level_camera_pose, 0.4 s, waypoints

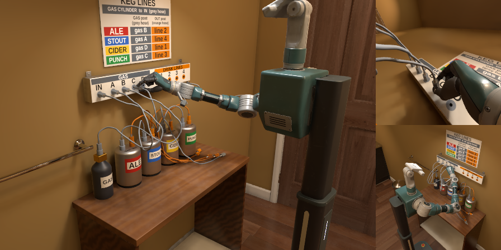R -213 274 1342, -96 25 -8, -18 -85 -49, 5, tips 14 33 124, 16 61 125, 7 45 63, -10 43 55, -22 42 50. Base. Camera 727, 0 32 95, 100 -1 0
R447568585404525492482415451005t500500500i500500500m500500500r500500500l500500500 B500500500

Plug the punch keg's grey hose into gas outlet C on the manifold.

R445569587404526491482414452000t502519494i503483494m500500499l501500500
